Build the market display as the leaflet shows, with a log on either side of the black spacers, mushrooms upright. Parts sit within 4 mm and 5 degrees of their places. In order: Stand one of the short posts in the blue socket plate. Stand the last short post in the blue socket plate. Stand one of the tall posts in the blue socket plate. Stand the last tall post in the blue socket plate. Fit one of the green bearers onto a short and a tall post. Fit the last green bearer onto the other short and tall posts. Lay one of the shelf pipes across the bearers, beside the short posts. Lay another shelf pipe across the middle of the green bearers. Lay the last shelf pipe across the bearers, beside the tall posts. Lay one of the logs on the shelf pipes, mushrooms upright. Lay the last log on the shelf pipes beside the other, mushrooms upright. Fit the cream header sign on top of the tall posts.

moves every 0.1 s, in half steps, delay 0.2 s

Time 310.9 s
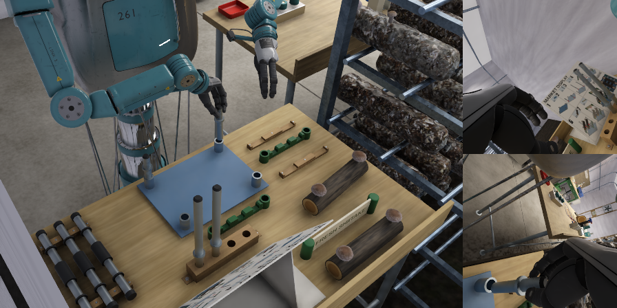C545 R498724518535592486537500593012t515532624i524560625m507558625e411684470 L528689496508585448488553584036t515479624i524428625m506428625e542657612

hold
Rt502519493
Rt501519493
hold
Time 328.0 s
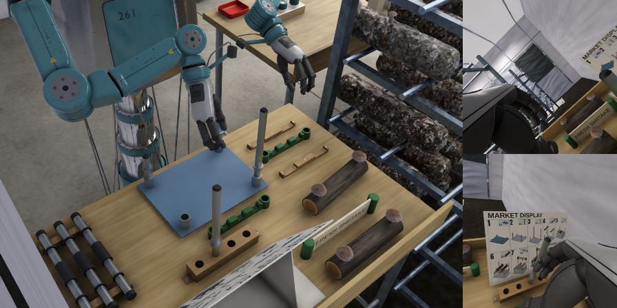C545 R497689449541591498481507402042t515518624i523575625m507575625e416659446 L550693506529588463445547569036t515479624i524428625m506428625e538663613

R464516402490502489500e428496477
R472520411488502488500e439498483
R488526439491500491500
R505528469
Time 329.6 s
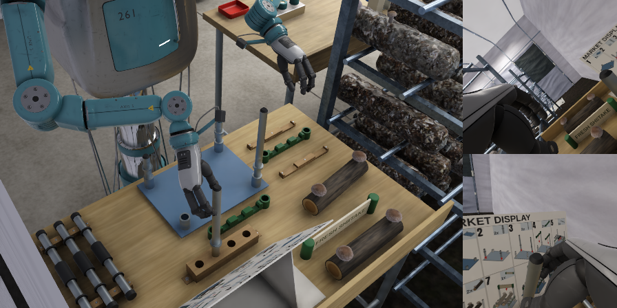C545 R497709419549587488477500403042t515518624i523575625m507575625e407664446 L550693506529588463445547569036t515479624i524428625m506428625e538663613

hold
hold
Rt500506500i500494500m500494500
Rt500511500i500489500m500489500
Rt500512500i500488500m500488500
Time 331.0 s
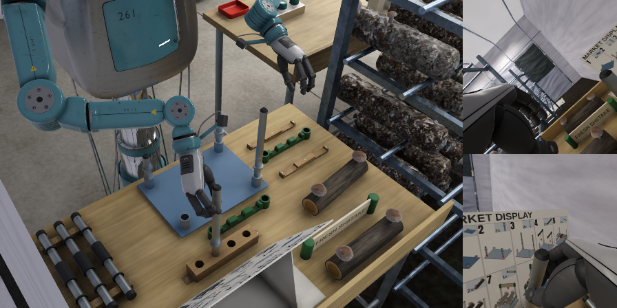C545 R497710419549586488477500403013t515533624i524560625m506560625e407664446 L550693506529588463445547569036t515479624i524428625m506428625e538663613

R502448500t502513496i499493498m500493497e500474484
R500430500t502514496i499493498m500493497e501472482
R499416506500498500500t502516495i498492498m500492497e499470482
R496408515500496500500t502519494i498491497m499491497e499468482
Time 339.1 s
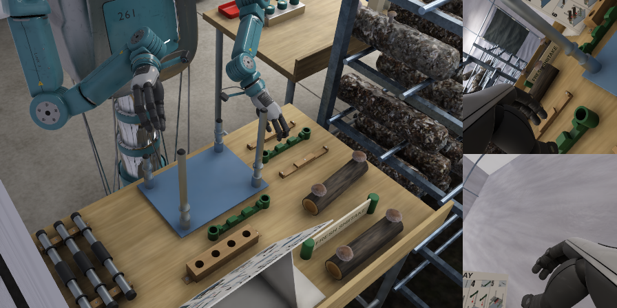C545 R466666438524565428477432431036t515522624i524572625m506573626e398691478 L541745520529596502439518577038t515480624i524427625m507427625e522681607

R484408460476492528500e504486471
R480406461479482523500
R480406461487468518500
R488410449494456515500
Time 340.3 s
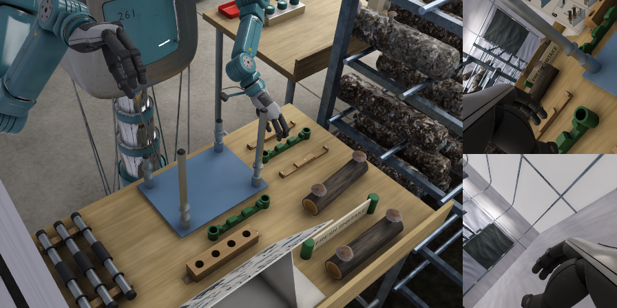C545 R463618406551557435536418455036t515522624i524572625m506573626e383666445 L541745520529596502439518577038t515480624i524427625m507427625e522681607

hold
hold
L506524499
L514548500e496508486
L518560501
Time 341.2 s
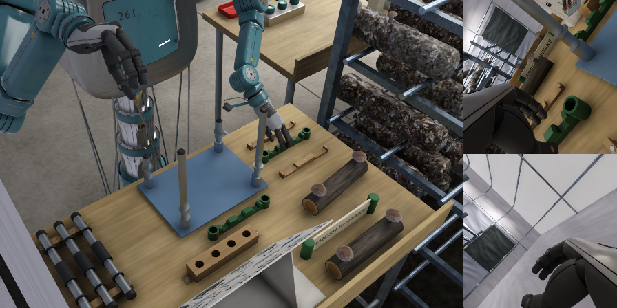C545 R463619406551557436535418455036t515522624i524572625m506573626e382667445 L545758520529596502439517577038t515480624i524427625m507427625e520684603

hold
hold
L500500500t500498500i500503500m500503500
Lt500495500i500505500m500505500
Li500505500
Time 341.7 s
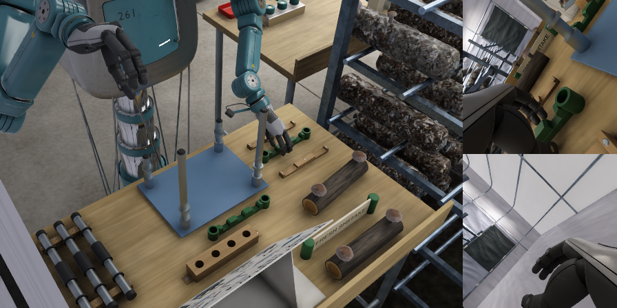C545 R463619406551557436535418455036t515522624i524572625m506573626e382667445 L546761520529596501439518577038t515480624i524427625m507427625e520684603

Lt500496500i500505500m500505500
Lt500497500i500505500m500505500
Lt500497500i500505500m500505500
Lt500497500i500506500m500505500
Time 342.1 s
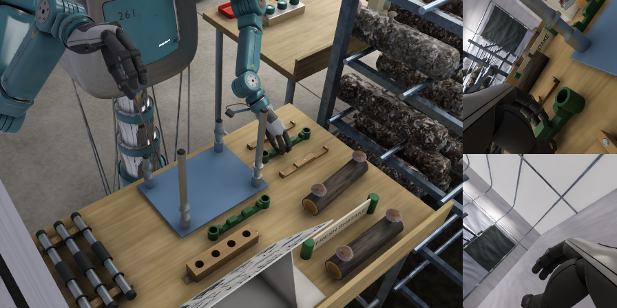C545 R463619406551557436535418455036t515522624i524572625m506573626e382667445 L546761520529596502439518577028t515475624i524433625m507432625e520684603

Lt500496500i500506500m500505500
Lt500496500i500506500m500505500
Lt500496500i500506500m500505500
Lt500501500i499503500m500501500
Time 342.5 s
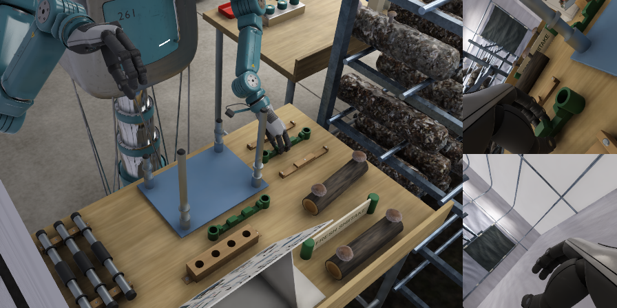C545 R463619406551557436535418455036t515522624i524572625m506573626e382667445 L546761520529596502439518577018t515471624i524439626m507438625e520684603

Lt501491498i498505498m499504498
Lt502480493i498509496m499508495
Lt503473490i498512495m499512494
Li498512495
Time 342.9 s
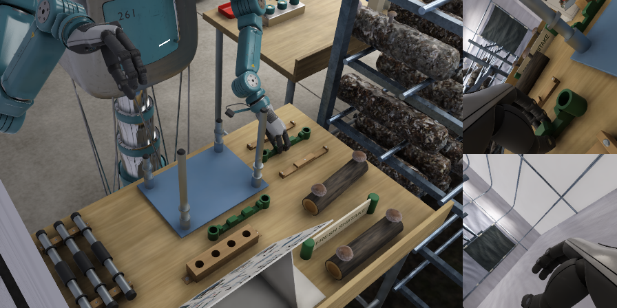C545 R463619406551557436535418455036t515522624i524572625m506573626e382667445 L546761520529596502439518577013t515470624i524443626m507441625e520684603

Lt503474490i497513494m499512494
hold
Li497513495
hold
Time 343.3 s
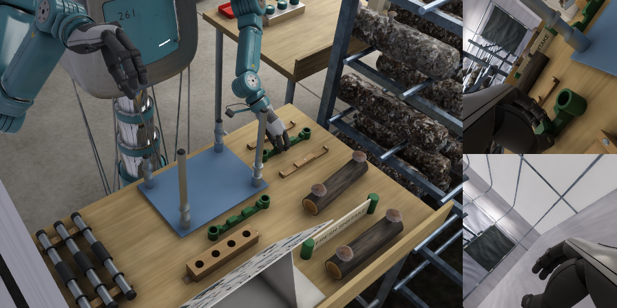C545 R463619406551557436535418455036t515522624i524572625m506573626e382667445 L546761520529596502439518577010t515468624i524443625m507442625e520684603

Lt505475490
hold
hold
hold
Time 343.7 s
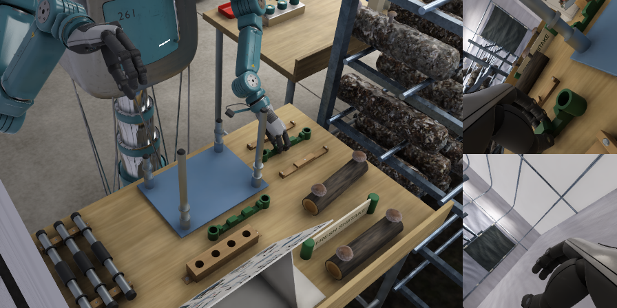C545 R463619406551557436535418455036t515522624i524572625m506573626e382667445 L546761520529596502439518577010t515468624i524443625m507442625e520684603

hold
hold
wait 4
L500480500
L500458498
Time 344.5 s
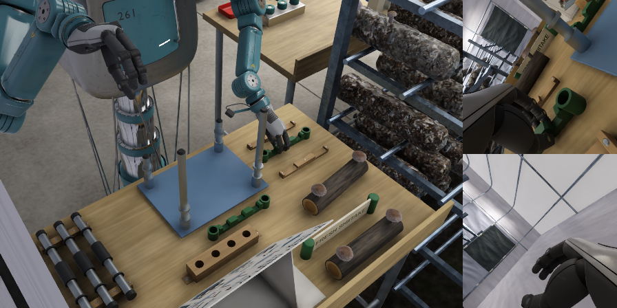C545 R463619406551557436535418455036t515522624i524572625m506573626e382667445 L546761520529596502439518577010t516468624i524443626m507442625e520684603

L493436497500504500500
L479424495500510500500
L454424489500520500500e525474518
L428430483500530500500e522480511
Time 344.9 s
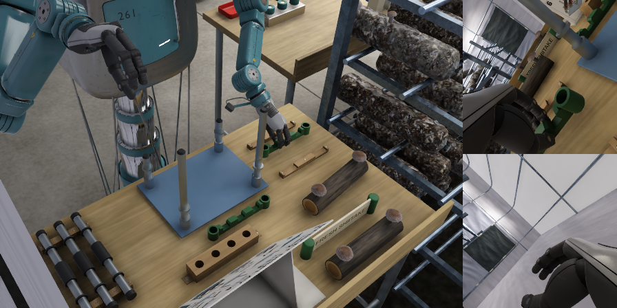C545 R463619406551557436535418455036t515522624i524572625m506573626e382667445 L545753520529596501440517578010t517468624i524443626m506442625e522682605

L416436479500536500500e517484505
L415436477500536500500
L417436473500536500500
L417436473502538500500
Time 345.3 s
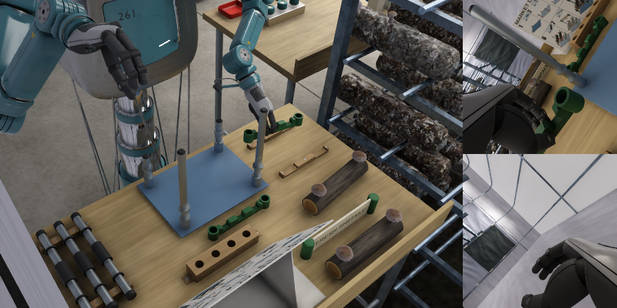C545 R463619406551557436535418455036t515522624i524572625m506573626e382667445 L532738516529596495456518588010t517468624i524443626m506442625e526677609

L418438470500538500500
L420438468500538500500
L421438464500538500500e513506455
L423438461500538500500e514508445
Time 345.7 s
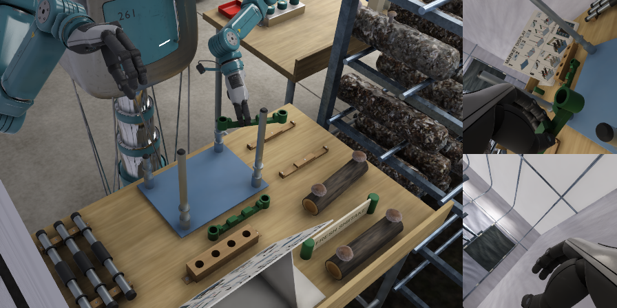C545 R463619406551557435535418455036t515522624i524572625m506573626e382667445 L514725510527596488481517597010t517468624i524443626m506442625e528677606

L427440461500538500500e510510438
L429440459500538500500e509510428
L430440454500538502500
L432440452500538502500
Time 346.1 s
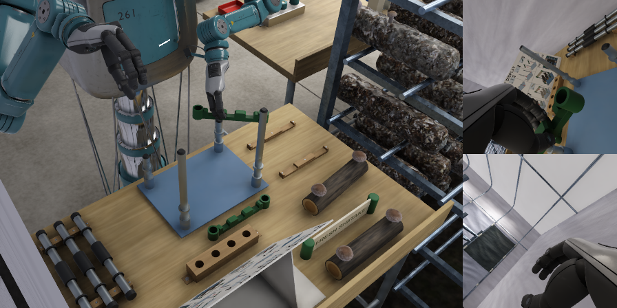C545 R463619406551557435535418455036t515522624i524572625m506573626e382667445 L498712502523595481509517598010t517468624i524443626m506443624e531679595

L435442449500538500500
L437444447500538500500
L439444445500538500500
L440444443500538500500
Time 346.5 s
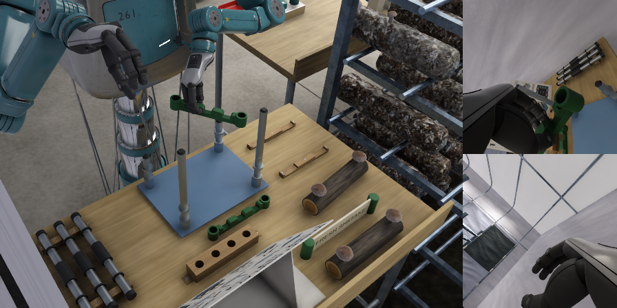C545 R463619406551557435535418455036t515522624i524572625m506573626e383667445 L483700492517596476536517592010t517468624i524443626m506443624e531679576

L444444440500538502500
L446444440498538502500
L448448441498536500500
L453458445500532500500
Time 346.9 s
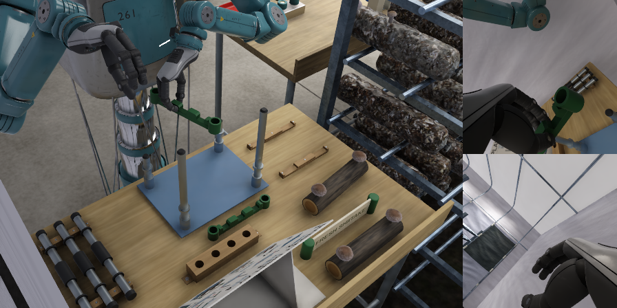C545 R463619406551557435535418455036t515522624i524572625m506573626e383667445 L470688480509596473560517578010t517468624i524443626m506443624e530674555

L468486461500522500500
L484510478498512500500
L495514493
hold
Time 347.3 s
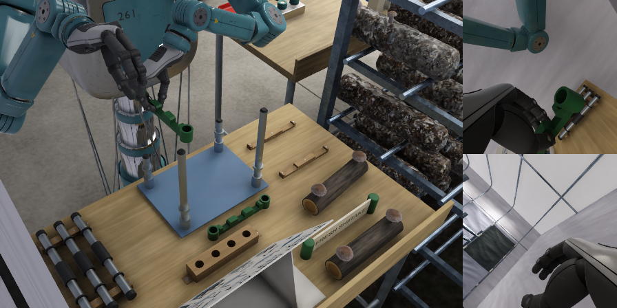C545 R463619406551557435535418455036t515522624i524572625m506573626e383667445 L460680468503596471576517563010t517468624i524443626m506443624e527667540

hold
hold
L500506502500500498500
L498512502499502496500
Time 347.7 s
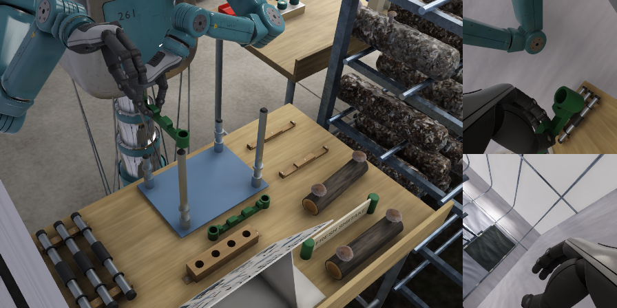C545 R463619406551557436535418455036t515522624i524572625m506573626e382667445 L459682467502595470577517561010t517468624i524443626m506443624e526668540

L498514500499504494500
L498512498499504494500
L498512498499502494500
L498512500499502496500
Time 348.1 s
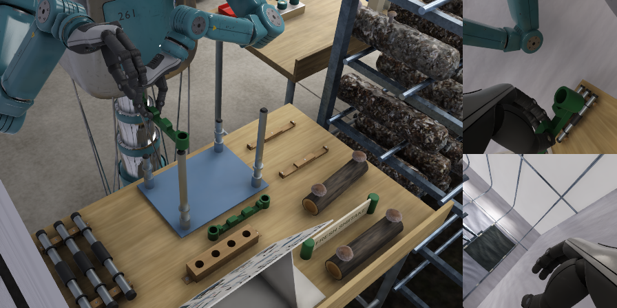C545 R463619406551557435535418455036t515522624i524572625m506573626e382667445 L459684467504595470579516560010t517468624i524443626m506443624e526668540

L498514500
L500516500
L500518500500500498500
L500520500
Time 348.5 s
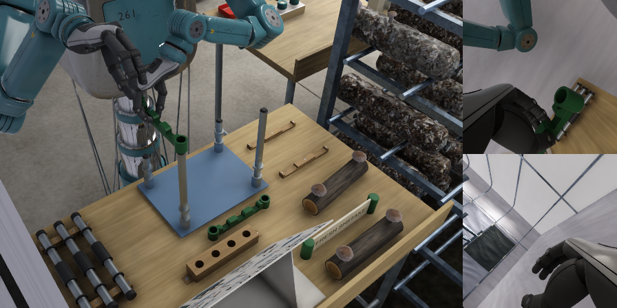C545 R463619406551557435535418455036t515522624i524572625m506573626e382667445 L459687467506595470580514559010t517468624i524443626m506443624e526669540

L500534500
L500550502
L500562502
L500568500
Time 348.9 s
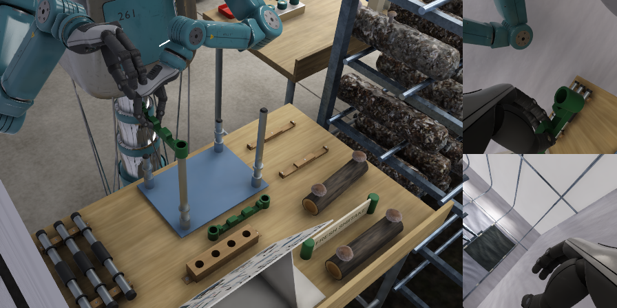C545 R463619406551557436535418455036t515522624i524572625m506573626e382667445 L459692467507595470580513559010t517468624i524443626m506443624e525671542

L500572500
L498574500
L500574502
L500572500
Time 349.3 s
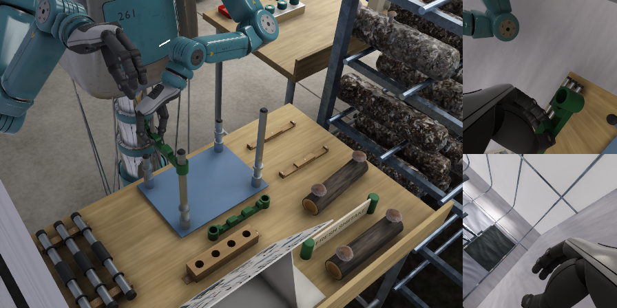C545 R463619406551557436535418455036t515522624i524572625m506573626e382667445 L459707467507595470580513559010t517468624i524443626m506443624e523676547

L500562500
L498550500
L500528502
hold
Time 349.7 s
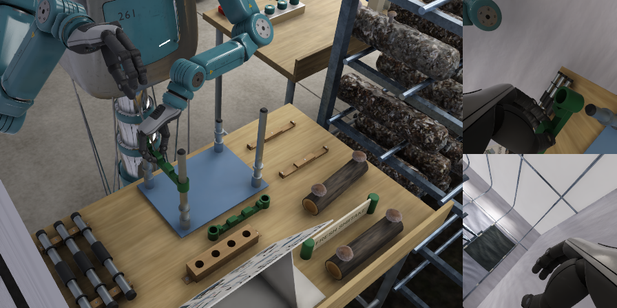C545 R463619406551557436535418455036t515522624i524572625m506573626e382667445 L459723467507595470580513559010t517468624i524443626m506443624e520681551

hold
hold
hold
L500506498
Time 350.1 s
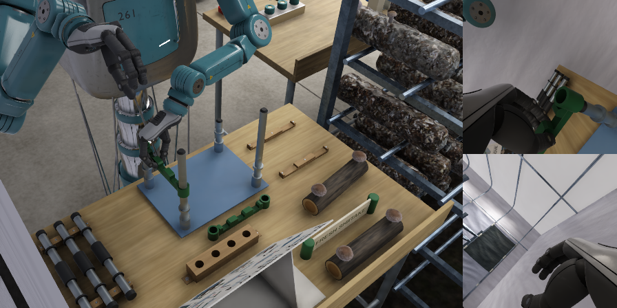C545 R463619406551557436535418455036t515522624i524572625m506573626e382667445 L459726467507595470580513558010t517468624i524443626m506443624e520681551

L500514498502500498500
L500520500
L500524500
L500536500
L498546502
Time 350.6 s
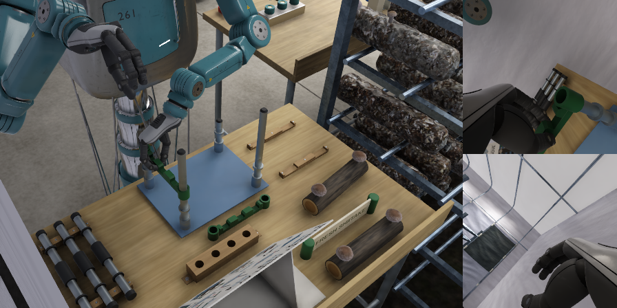C545 R463619406551557436535418455036t515522624i524572625m506573626e382667445 L459729467508595471580512559010t517468624i524443626m506443624e518682551

L498542502
L500530502
L502516500
hold
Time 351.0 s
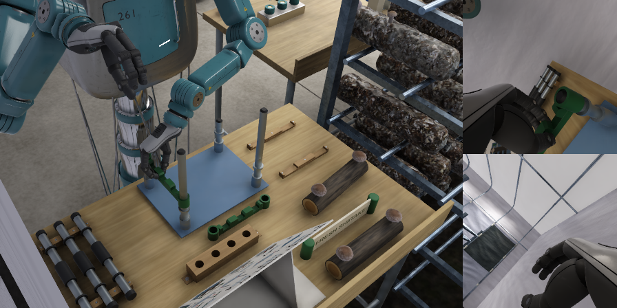C545 R463619406551557436535418455036t515522624i524572625m506573626e382667445 L459737467508595471580512559010t517468624i524443626m506443624e516683552

L500500500
hold
R500496500t500499500i500501500m500501500 Lt502481493i498510496m499508496
R500478500498504500500 Lt501493498i499504499m500503499
R500460502496506501500 Lt500501500i500499500m500499500
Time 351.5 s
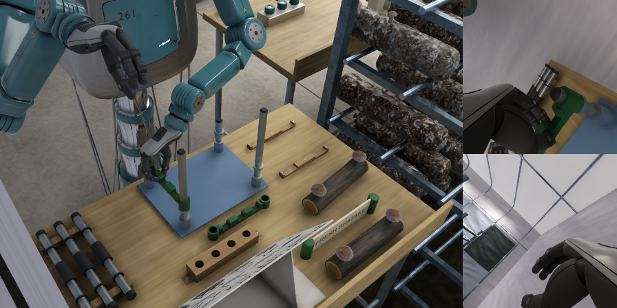C545 R463619406551557435535418455036t515522624i524572625m506573626e382667445 L459739467508595471580512559010t517468624i524443626m506443624e516683552

R500454502498502500500t500499500 Lt500501500i500499500
R500458500502496500500 Lt500501500i500498500m500498500
R498474498504494499500 Lt500502500i500498500m500498500
L500498500t500505500i500493500m500494500
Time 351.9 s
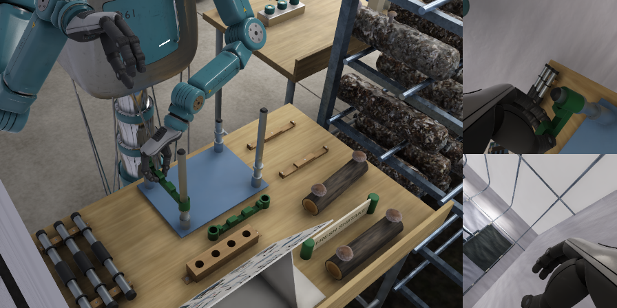C545 R463612406549556433535417456037t515521624i524573625m506574626e386663442 L459739467508595471580512559014t517470624i524441626m506441625e516683552

L499482506t499508500i500489500m500490500
L498462512t499505500
L497442519t499502500
L503432522498498500500
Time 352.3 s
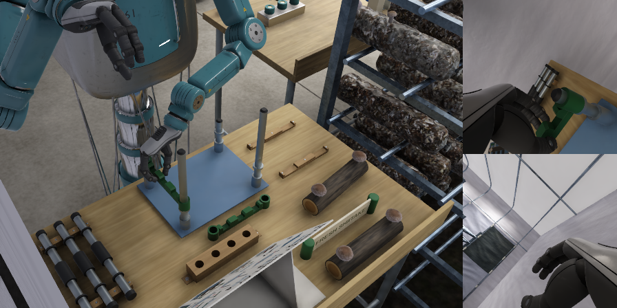C545 R463609406551557436536418455038t515521624i524573625m506574626e387660441 L459737468508595471580512559025t516475624i524434626m506435625e516683552

L528430524492488503500
L555434528485478508500
L575442529481470509500
L588448529479464509500
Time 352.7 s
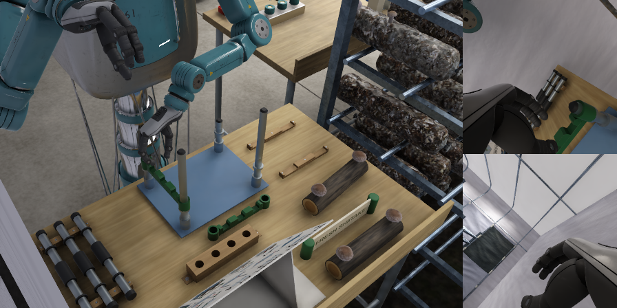C545 R463609406551557436535418455038t515521624i524573625m506574626e387660441 L461724472508595468578514561033t516477624i524429626m507430625e521682557

L591450526478462512500
R500500500 L591450526475464510500
L591452526475464510500
L591452526477462510500
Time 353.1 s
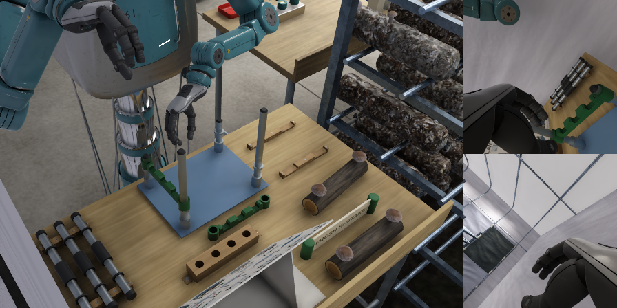C545 R463609406551557436535418455038t515521624i524573625m506574626e387660441 L478712478510590457560529575033t515477624i524429626m507430625e527683576

L591452526477462510500
L591452526475464510500
L591452526475464510500
L591452526477462510500
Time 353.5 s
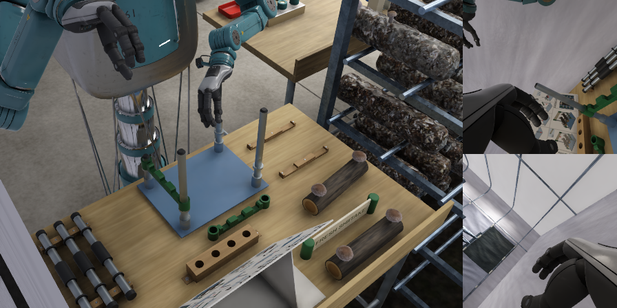C545 R463609406551557436535418455038t515521624i524573625m506574626e387660441 L498701483516582445536547581033t515477624i524429626m507430625e527682595

L591452524477462510500
L589450525477462510500
L589452525477462510500
L591452524475462510500
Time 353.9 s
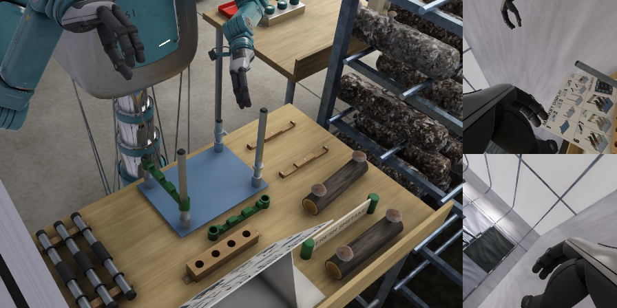C545 R463609406551557436535418455038t515521624i524573625m506574626e387660441 L520689489527573437507564577033t515477624i524429626m507430625e518682609

L591452524475462510500
L589452523477462510500e458524488
L584454521479464509500
L578456520479466509500
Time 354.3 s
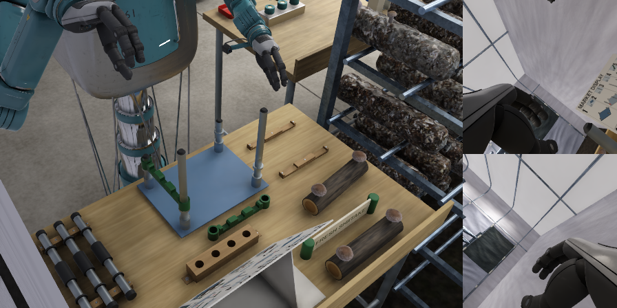C545 R463609406551557436535418455038t515521624i524573625m506574626e387660441 L537679494538565434485575565033t515477624i524429626m507430625e511685611

L561466515483474507500
L540478510488482504500
L521490505
hold
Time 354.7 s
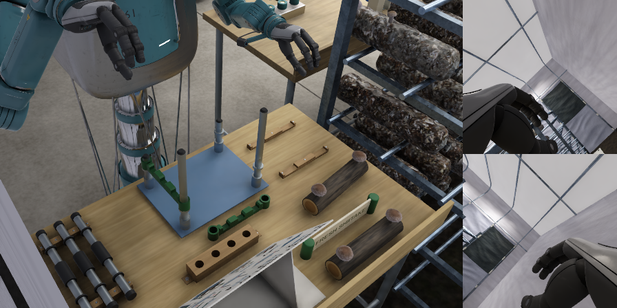C545 R463609406551557436535418455038t515521624i524573625m506574626e387660441 L554669498550558435466581547033t515477624i524429626m507430625e504690605

hold
hold
hold
B501500500
B509500500
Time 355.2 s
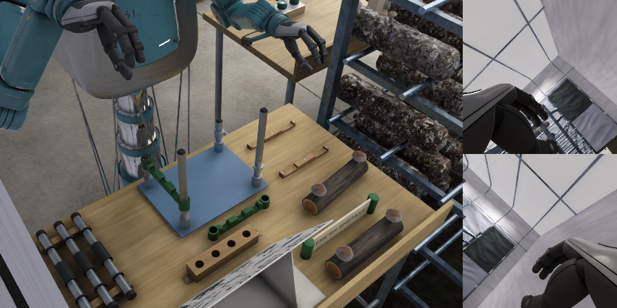C545 R463609406551557436535418455038t515521624i524573625m506574626e387660441 L556669499551557436465582545033t515477624i524429626m507430625e504691604

L500500500 B522500500
B532501500
B531501500
B518500500
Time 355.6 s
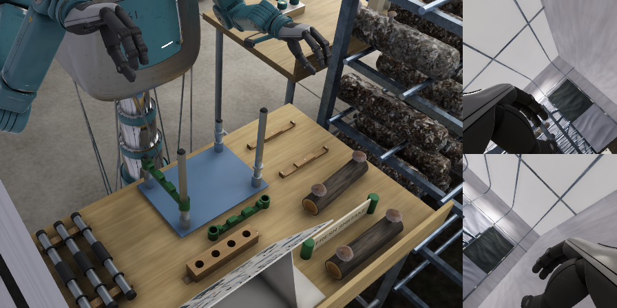C545 R466608402551557436535418456038t515520624i524573625m506574626e390660438 L559668494551557436465582545033t515477624i524429626m507430625e507691601

hold
hold
hold
hold
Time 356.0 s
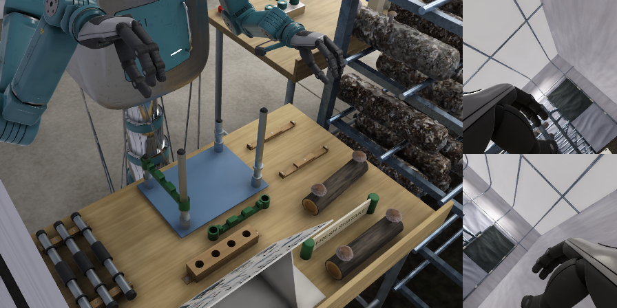C545 R471609396551557436535418455038t515520624i524573625m506574626e395660431 L564668489551557436465582545033t515477624i524429626m507430625e512691594

hold
hold
hold
hold
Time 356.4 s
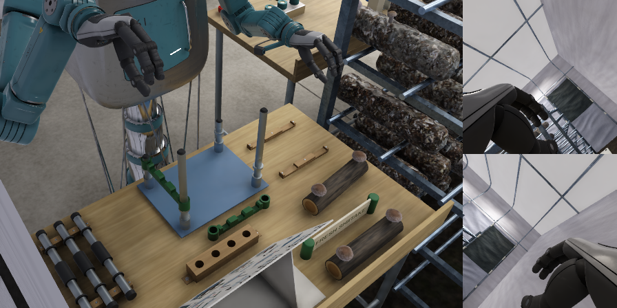C545 R471609396551557436536418455038t515520624i524573625m506574626e395660431 L564669489551557436465582545033t515477624i524429626m507430625e512691595

hold
hold
R507516507504500501500 L503484493
R516536514509498503500 L508468485
